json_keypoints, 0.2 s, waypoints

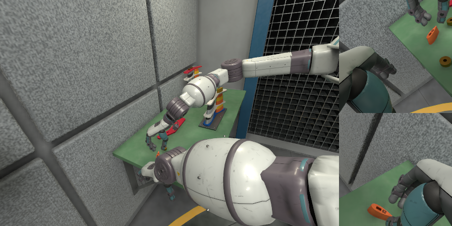R 923 -139 870, 0 0 -100, 100 -8 0, 26, tips 21 34 153, 33 81 154, 9 82 154. L 899 95 863, -1 0 -100, -83 56 1, 119, tips 21 14 152, 34 -128 154, 9 -130 155. Base. Camera 787 480 1422, 8 -87 -49, -100 -5 -8
{"right": {"points": [923.1, -138.8, 989.6, 899.7, -136.6, 869.7, 945.9, -140.6, 869.6], "thumb": [21.2, 34.5, 152.8], "index": [33.4, 80.7, 154.3], "middle": [8.8, 81.7, 154.5]}, "left": {"points": [900.2, 94.7, 983.3, 841.9, 133.9, 863.7, 957.1, 56.2, 862.8], "thumb": [21.4, 14.0, 151.7], "index": [33.7, -128.3, 154.2], "middle": [9.1, -130.3, 154.9]}, "base": [0.0, 0.0, 0.000]}

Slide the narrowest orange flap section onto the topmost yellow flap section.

{"right": {"points": [924.0, -137.0, 987.7, 900.5, -135.0, 867.7, 946.9, -138.7, 867.6], "thumb": [21.3, 34.3, 152.8]}, "left": {"points": [900.2, 94.8, 983.2, 841.9, 134.0, 863.7, 957.1, 56.2, 862.8], "thumb": [21.9, 14.2, 152.3], "index": [33.8, -129.8, 154.0], "middle": [9.0, -130.8, 154.9]}}
